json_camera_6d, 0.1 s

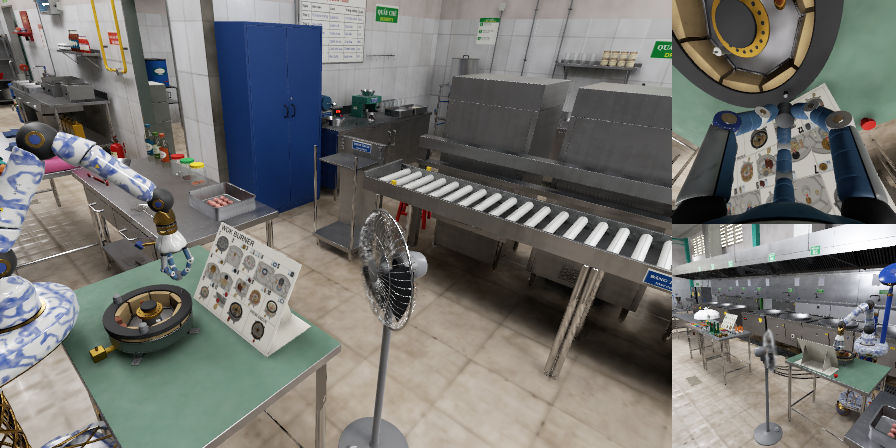R -517 159 1244, 3 91 41, 28 -40 87, 18, tips 0 -16 146, 16 9 146, -15 9 146. Base. Camera 880, 3 -90 -44
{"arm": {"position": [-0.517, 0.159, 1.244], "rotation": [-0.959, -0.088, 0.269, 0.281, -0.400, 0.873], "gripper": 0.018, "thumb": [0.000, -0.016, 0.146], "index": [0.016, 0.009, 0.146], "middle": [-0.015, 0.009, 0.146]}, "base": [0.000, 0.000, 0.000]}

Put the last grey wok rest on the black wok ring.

{"arm": {"position": [-0.517, 0.168, 1.249], "rotation": [-0.959, -0.087, 0.270, 0.282, -0.399, 0.872], "gripper": 0.003, "thumb": [0.000, -0.006, 0.141], "index": [0.003, 0.001, 0.139], "middle": [-0.002, 0.001, 0.139]}, "base": [0.000, 0.000, 0.000]}
